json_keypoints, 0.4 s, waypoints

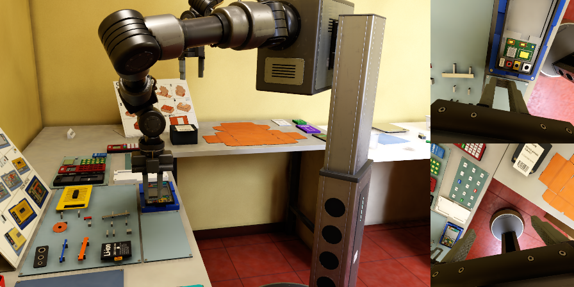R 525 -42 335, 0 0 -100, 0 -100 0, 110. L 300 447 54, 0 1 -100, -71 -71 0, 25. Base. Camera -372 1175 476, 52 -81 -27, -84 -54 2
{"right": {"points": [525.2, -42.1, 455.1, 525.2, 22.7, 335.0, 525.2, -107.3, 335.2]}, "left": {"points": [300.2, 446.7, 173.9, 284.3, 431.5, 53.8, 316.0, 463.1, 54.0]}, "base": [0.0, 0.0, 0.000]}

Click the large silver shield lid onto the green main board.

{"right": {"points": [525.6, -42.6, 455.0, 525.5, 22.4, 334.9, 525.5, -107.6, 335.0]}, "left": {"points": [317.7, 383.3, 158.4, 310.9, 376.2, 38.4, 324.8, 390.5, 38.4]}, "base": [-0.2, 0.0, 0.000]}
